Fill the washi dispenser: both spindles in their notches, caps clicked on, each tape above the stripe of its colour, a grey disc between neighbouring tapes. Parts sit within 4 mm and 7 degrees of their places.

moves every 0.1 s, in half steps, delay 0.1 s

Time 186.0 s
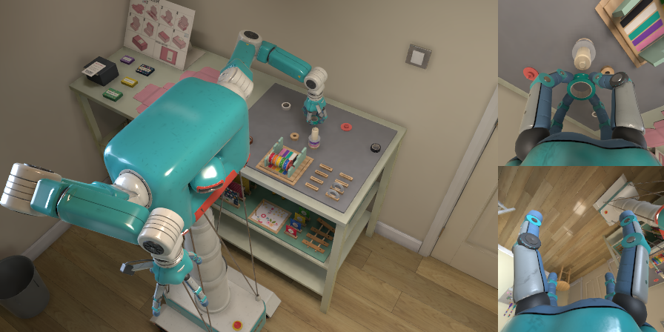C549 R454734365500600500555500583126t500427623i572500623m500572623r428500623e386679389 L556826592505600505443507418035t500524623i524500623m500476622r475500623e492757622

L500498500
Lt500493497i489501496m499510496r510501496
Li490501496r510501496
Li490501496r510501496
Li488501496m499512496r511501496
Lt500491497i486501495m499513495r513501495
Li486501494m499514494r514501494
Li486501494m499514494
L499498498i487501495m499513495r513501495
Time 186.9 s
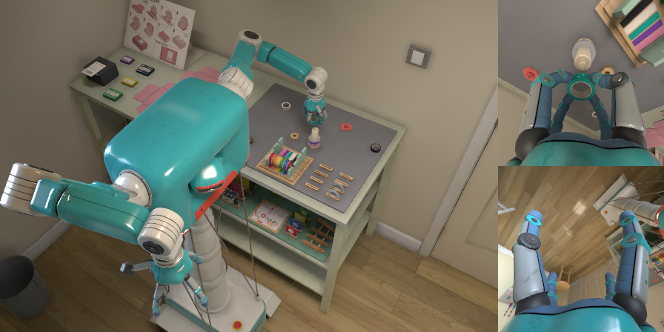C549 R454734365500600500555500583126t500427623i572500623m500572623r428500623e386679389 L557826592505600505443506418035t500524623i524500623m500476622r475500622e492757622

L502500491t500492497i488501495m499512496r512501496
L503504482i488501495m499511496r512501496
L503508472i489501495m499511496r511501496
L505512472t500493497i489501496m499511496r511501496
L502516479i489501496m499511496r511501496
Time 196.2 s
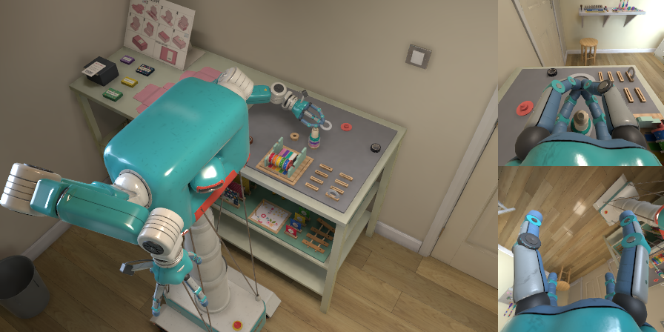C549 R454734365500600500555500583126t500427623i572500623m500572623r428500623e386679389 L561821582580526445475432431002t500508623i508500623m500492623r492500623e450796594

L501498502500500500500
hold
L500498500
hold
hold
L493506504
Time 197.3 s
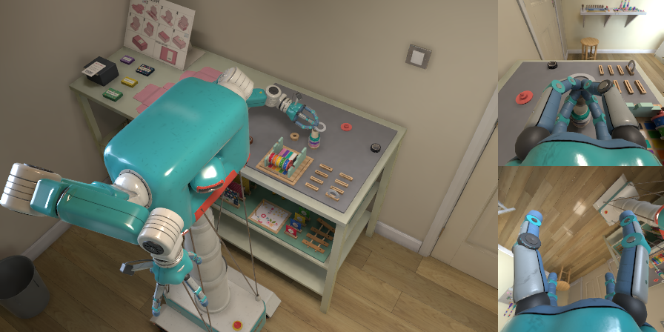C549 R454734365500600500555500583126t500427623i572500623m500572623r428500623e386679389 L556828586580525446475432431002t500508623i508500623m500492623r492500623e448797591

L488520508
L493516504
L495512504
L497512503t500489493i486501492m500514492r515501491
L499510502
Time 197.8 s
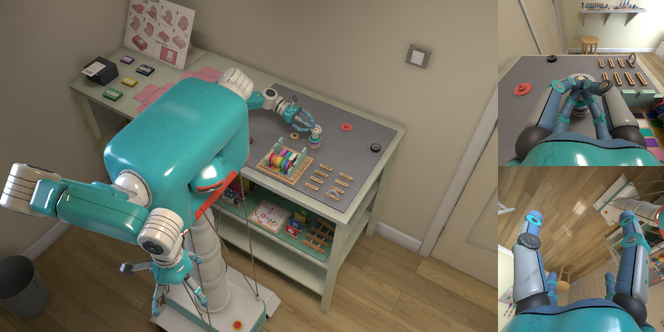C549 R454734365500600500555500583126t500427623i572500623m500572623r428500623e386678389 L553833588580525446475432431002t500508623i508500623m500493623r492500622e447799588

L500508500t500491495i489501494m500511494r511501494
L498506501t500497499i496500498m500504498r504500498
L498506501t500501500i501500500m500499500r499500500
L497506503t500502500i502500500m500498500r498500500
L495508505t500503499i503500499m500497499r497500499
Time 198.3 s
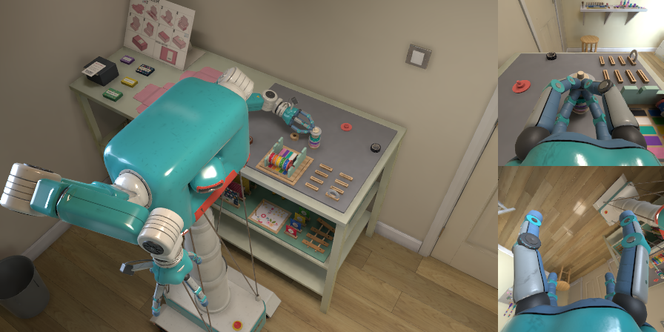C549 R454734365500600500555500583126t500427623i572500623m500572623r428500623e386679389 L553835588580525446475432431005t500509623i510500623m500491623r490500623e448800588

L495512505
L497516503t500502500
L498518501i501500500m500499500
L500514500
L500508500t500501500m500499501r499500501
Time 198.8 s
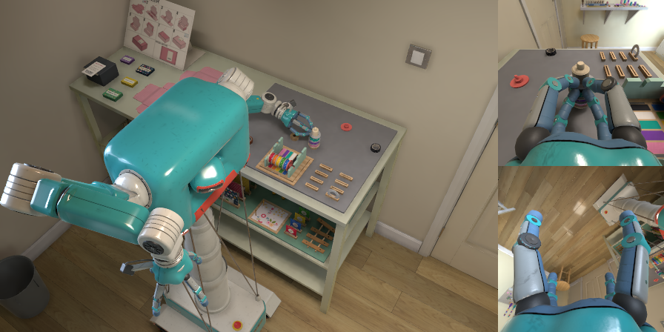C549 R454734365500600500555500583126t500427623i572500623m500572623r428500623e386679389 L552839589580525446475432431010t500512623i512500622m500488622r488500622e449801587

hold
Li500500501m500498501
Lr498500501
Lm500497501
L498498501
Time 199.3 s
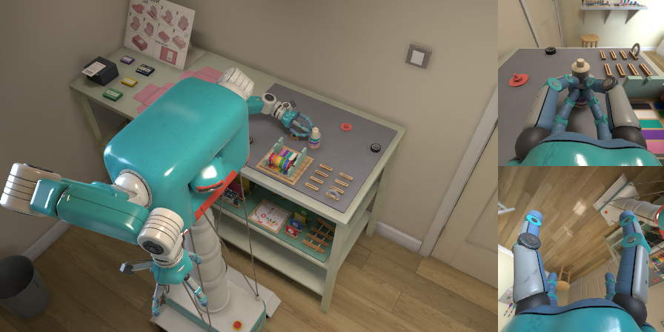C549 R454734365500600500555500583126t500427623i572500623m500572623r428500623e386679389 L552840589580525446475432431011t500513623i513500623m500489623r489500622e449802586

L493498504m500497501r497500501
L489500511501500502500r498500501
L479502520504502505500m500500499r499500500
L473504530510504507500t500507500i507500500m500494500r494500500
L472506541518508514500t500515500i515500500m500486500r485500500
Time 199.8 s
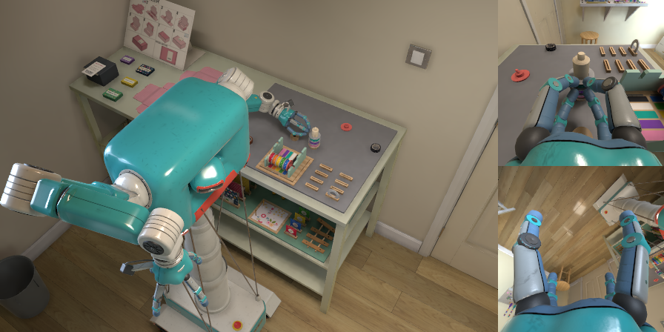C549 R454734365500600500555500583126t500427623i572500623m500572623r428500623e386679389 L548841592579529445476432430014t500513623i513500623m500486623r486500623e448800587

L478508548524512518500t500519500i520500500m500481500r481500500
L485510556527514522500m500485500
L492512560527514522500i509500500
L497508563529512521500
L499506565529512523500
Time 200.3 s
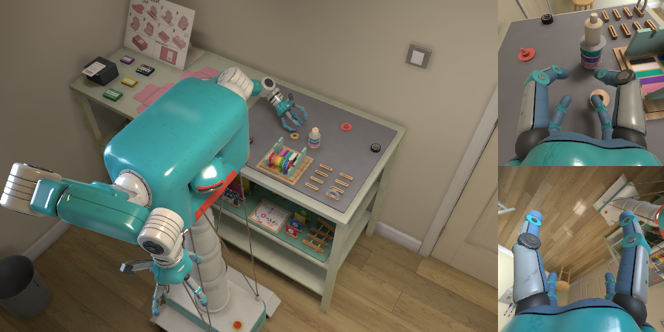C549 R454734365500600500555500583126t500427623i572500623m500572623r428500623e386679389 L543844606565554447478446419052t500533623i532500623m500468623r467500623e450791599

L500506566529510523500
L501504564529510523500
L501504562530508525500
L500502560530508525500
L496502559530506525500
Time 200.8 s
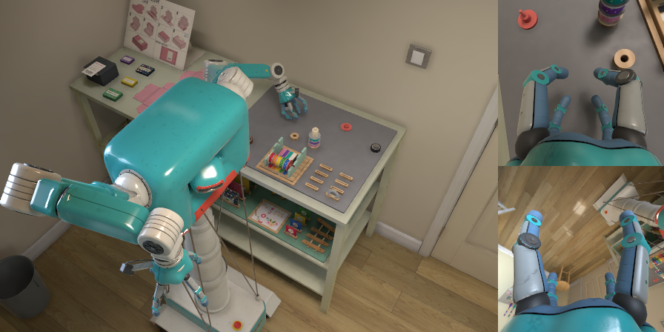C549 R454734365500600500555500583126t500427623i572500623m500572623r428500623e386679389 L543847624546579460480465408053t500533623i533500623m500467623r466500623e459779612

L492502554530506525500
L490502553528504527500
L487500549526504528500
L481500545526504528500
L474502542526502528500
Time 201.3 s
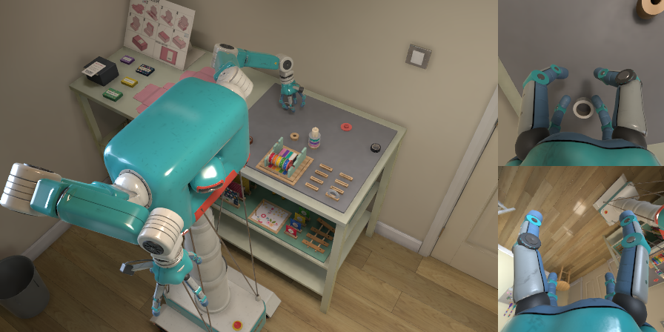C549 R454734365500600500555500583126t500427623i572500623m500572623r428500623e386679389 L539848639522596481482485403053t500533623i533500623m500467623r466500623e468767619

L471502537524502527500
L471500531522502525500
L477500523516502518500
L487498512509500510500
L493498506505500505500
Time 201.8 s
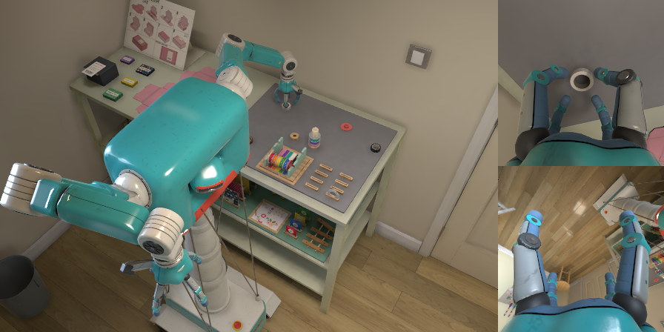C549 R454734365500600500555500583126t500427623i572500623m500572623r428500623e386679389 L532849648501600499482499402053t500533623i533500623m500467623r466500623e475759622

hold
hold
hold
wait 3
L499506498e497514497
L499516498498500501500i499500500r501500500
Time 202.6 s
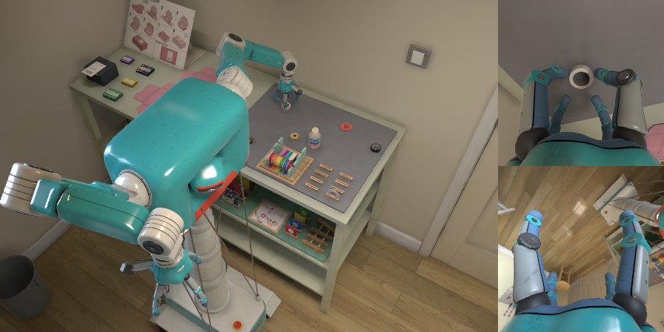C549 R454734365500600500555500583126t500427623i572500623m500572623r428500623e386679389 L531849648499600501481501402053t500533623i533500623m500467623r466500623e475759622

L500524500498500499500t500494499i490500498m500509498r510500498
L500528500t500497500i496500500m500503500r504500500
L500524500t500496500i495500500m500504500r505500500
L500514500t500496501i497500501m500503501r504500501
L500506500
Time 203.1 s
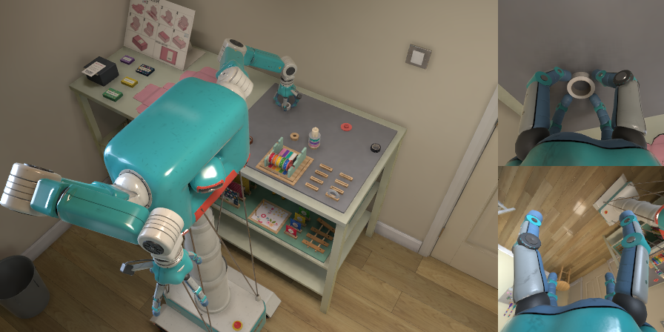C549 R454734365500600500555500583126t500427623i572500623m500572623r428500623e386679389 L531855648500600500482500402045t500530623i528500623m500471623r472500623e476764621

Lt500499500i498500500m500502500r502500500
Lt500491496i484500493m500515494r515500493
Lt500487494i479500490m500519491r520500490
L498496501t500486494i477500489m500521490r522500489
L499486498t500484492i474500486m500524488r526500487
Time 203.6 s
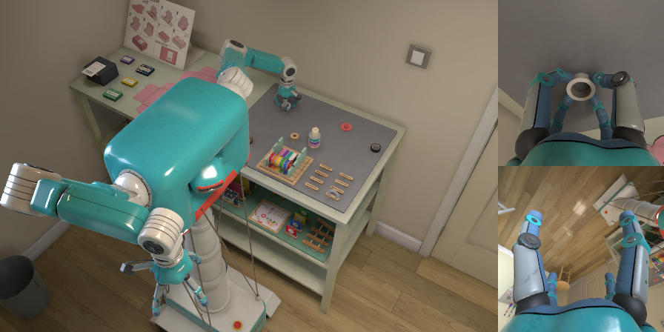C549 R454734365500600500555500583126t500427623i572500623m500572623r428500623e386679389 L531856648500600500481500402036t500525622i525500623m500475622r475500622e476765621

L501474496501500502500t500481490i470500483m500527485r529500484
L514470482501504504500
L530474465500506508500i469500482m500528484r530500483
L548484441500510515500t500480490i468500481m500530483r531500482
L561494421501514518500r532500481
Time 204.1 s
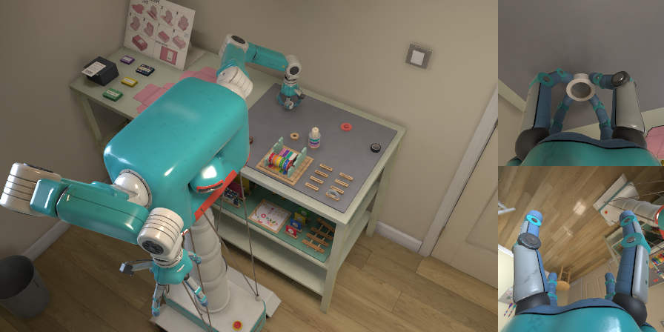C549 R454734365500600500555500583126t500427623i572500623m500572623r428500623e386679389 L535851643495600500478499402035t500524621i524500622m500476622r476500622e478761622

L560490411499516519500i468500480m500530482
L553478408499518517500e562500493
L543464407497520511500
L535452409497520505500
L527442411497520497500
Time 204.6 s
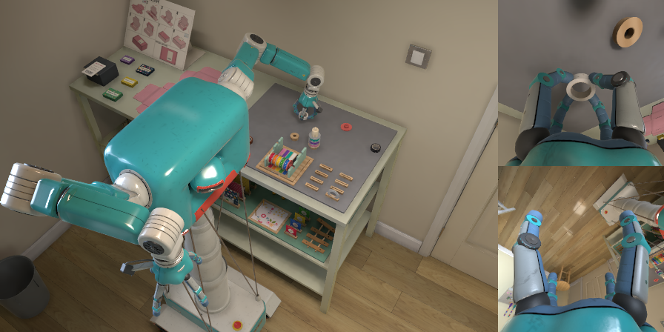C549 R454734365500600500555500583126t500427623i572500623m500572623r428500623e386678389 L549847621482598501464495407034t500524621i524500622m500476622r476500622e495759621

L521434411495520489500
L516432415495520483500
L513436420497520480500e479494506
L509450437497516482500e476518503
L507466459496510487500e482518501
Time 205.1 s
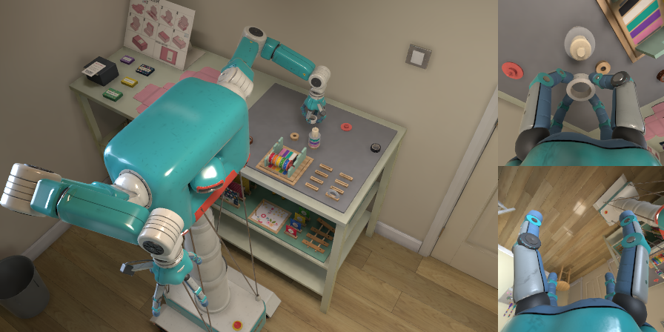C549 R454734365500600500555500583126t500427623i572500623m500572623r428500623e386679389 L555829596495600501445498416034t500524621i524500622m500476622r476500622e496753622

L505482480498504492500e492508500
hold
hold
hold
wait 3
L500500494
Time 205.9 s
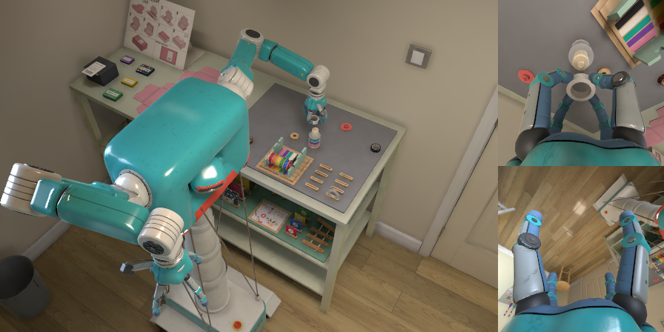C549 R454734365500600500555500583126t500427623i572500623m500572623r428500623e386679389 L556826592500600500443500418034t500524621i524500622m500476622r476500622e493755622

L503502487
L504506478
L505510472
L503514474
L503516482
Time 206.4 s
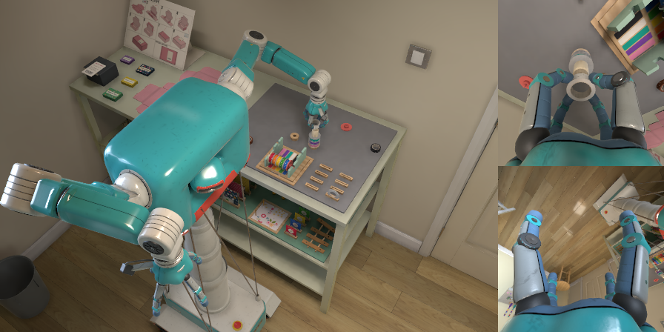C549 R454734365500600500555500583126t500427623i572500623m500572623r428500623e386679389 L557828587500600500443500418034t500524621i524500622m500476622r476500622e496756622

L502516493
L500516500
L498518501
L500522500
L500528500
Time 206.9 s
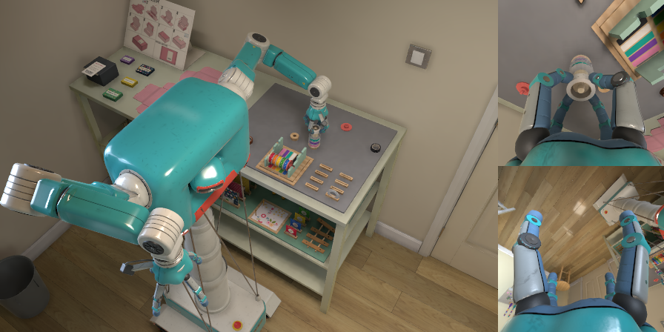C549 R454734365500600500555500583126t500427623i572500623m500572623r428500623e386679389 L557833585500600500443500418034t500524621i524500622m500476622r476500622e498758621

L500528500t500485493i475500487m500523488r525500487
L498520501t500495498i491500497m500509497r509500497
L498510501t500501500i501500500m500499500r499500500
L500504500t500502500i502500500m500498500r498500500
Lt500503500i503500500m500497500r497500500
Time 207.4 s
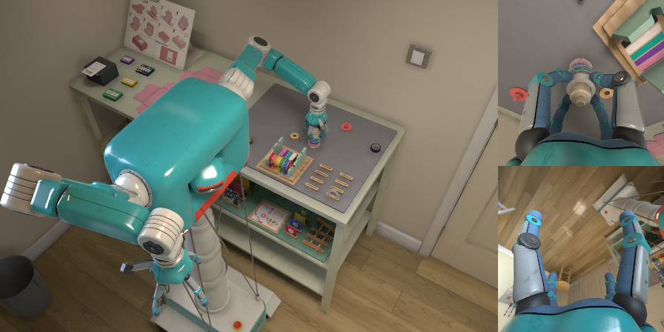C549 R454734365500600500555500583126t500427623i572500623m500572623r428500623e386679389 L557839585500600500443500418038t500526622i526500623m500474622r474500623e499761620

hold
hold
Li502500500m500498500r498500500
L500492500t500502501i503500501m500498501r497500501
L500478500m500497501
L499462496499502498500t500502501
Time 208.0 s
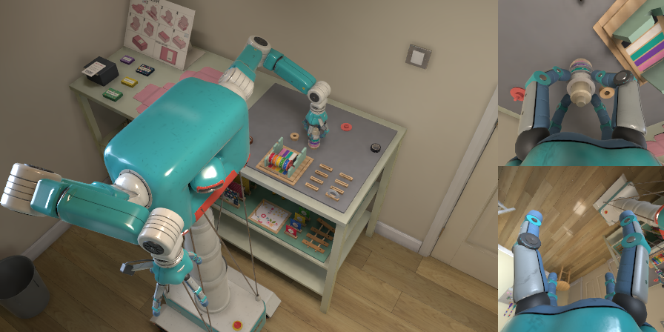C549 R454734365500600500555500583126t500427623i572500623m500572623r428500623e386679389 L557838585500600500443500418045t500529622i530500623m500471623r471500623e499762620

L500446485499506496500i501500500
L500446469496510495500t500496500i494500500m500505500r505500500
L501468446493518491500i494500500m500505500
L504494426490526488500t500495500r505500500
L507512413489530484500t500495498i491500497m500508497r509500497
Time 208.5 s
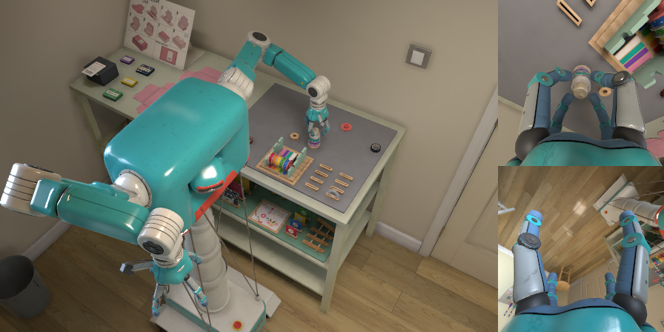C549 R454734365500600500555500583126t500427623i572500623m500572623r428500623e386679389 L558828576505600496435501424040t500527623i526500623m500473623r473500623e499757621

L508522409489530482500t500499500i499500500m500501500r501500500e525538485
L508528409491530482500m500500501e530546479
L508532409493532481500e532552474
L508534409495532483500e535556469
L510532408497530482500e537560463
